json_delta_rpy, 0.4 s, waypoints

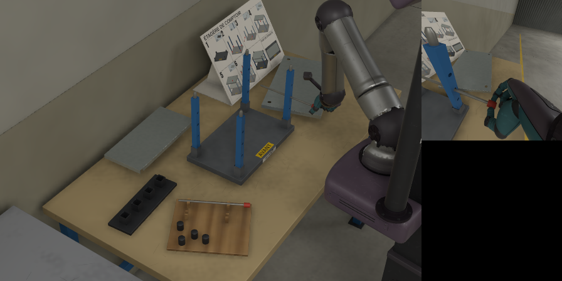R 504 -319 148, 45 7 -89, 14 -99 -1, 3, tips 18 33 106, 18 58 108, 7 43 64, -9 41 57, -20 38 54. Base. Camera -531 1310 1564, 53 -56 -63, -73 -68 0

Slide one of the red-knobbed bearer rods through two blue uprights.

{"arm": {"position": {"x": 37.7, "y": 5.9, "z": 2.2}, "rotation": {"roll": 0.1, "pitch": 0.0, "yaw": 0.0}, "grip": 0.00, "thumb": {"thumb_x": 0.3, "thumb_y": 4.6, "thumb_z": -2.0}, "index": {"index_x": 1.3, "index_y": -6.9, "index_z": -3.5}, "middle": {"middle_x": 0.0, "middle_y": 0.0, "middle_z": -0.1}, "ring": {"ring_x": -0.2, "ring_y": -0.7, "ring_z": 0.2}, "little": {"little_x": 0.6, "little_y": -0.1, "little_z": 0.3}}, "base": {"forward": -0.1, "left": -0.1, "turn_left": 0.0}}
